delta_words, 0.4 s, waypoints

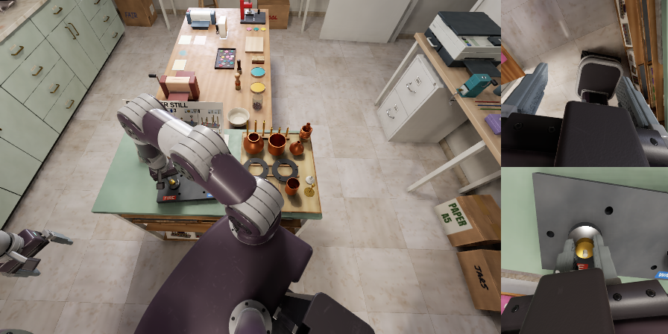R -341 813 402, 0 100 0, 93 0 38, 25. L -600 677 83, 0 100 0, 57 0 82, 94. Base. Head -55 60. Camera 875, 0 86 50, 100 0 0

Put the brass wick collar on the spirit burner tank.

R right 2 down 2 near 1 cw 48 close 25 L right 0 tipaway 0 B500500500
